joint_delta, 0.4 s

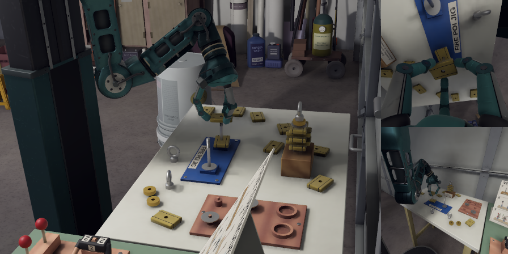R joints -44 -4 127 -40 -105 -124, 323 141 103, 0 0 -100, -88 48 0, 47, tips 0 -30 153, 28 16 152, -28 16 153. Torso joints 729. Base. Camera 904 -974 647, -47 78 -42, 87 50 -5

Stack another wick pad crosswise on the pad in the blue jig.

R499474434512571560497t500501499i499499500m502499500 B500500500
